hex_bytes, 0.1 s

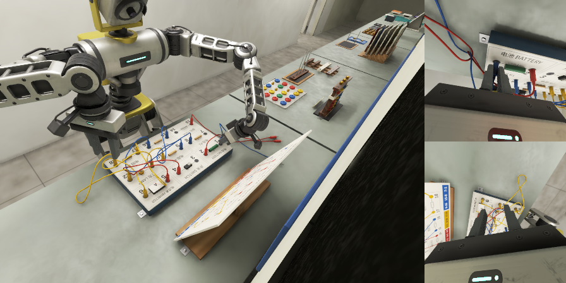R -222 425 402, 0 100 0, -98 0 21, 38. L 109 605 684, -42 82 39, -68 0 -74, 11. Base. Camera 1470, 7 67 74, 99 -11 0

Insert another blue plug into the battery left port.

800800800800800800A82812800819800800800FFF800800800
